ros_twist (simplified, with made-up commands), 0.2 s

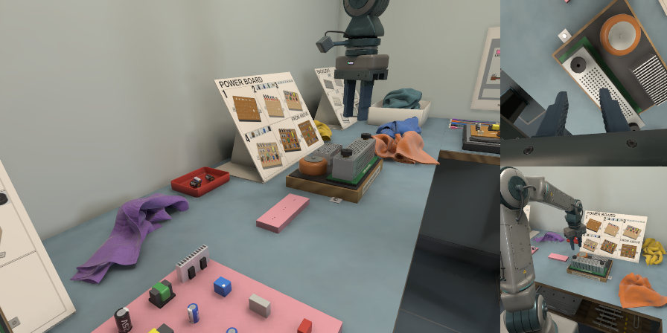R 489 10 989, 1 0 -100, 83 -56 1, 36. Base. Camera 309 660 1105, 56 -76 -35, -81 -58 -4

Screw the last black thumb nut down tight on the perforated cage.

twist: {linear: {x: -0.030, y: -0.090, z: 0.039}, angular: {x: -0.01, y: -0.01, z: 2.01}}
gripper: {position: 0.036}
cmd_vel: {linear: {x: 0.000, y: 0.000}, angular: {z: 0.00}}
